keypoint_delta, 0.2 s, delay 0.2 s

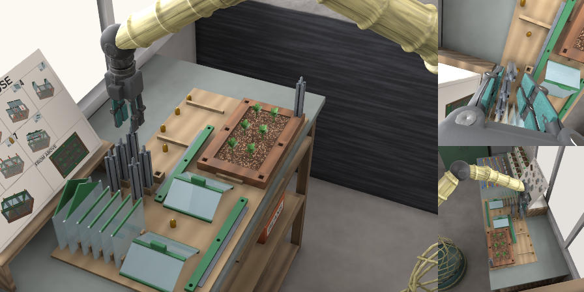R -241 988 1267, 0 100 0, 91 -1 -42, 36. Camera 1188, 0 65 76, 100 1 0

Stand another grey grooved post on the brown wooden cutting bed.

R503526500498499502498500502
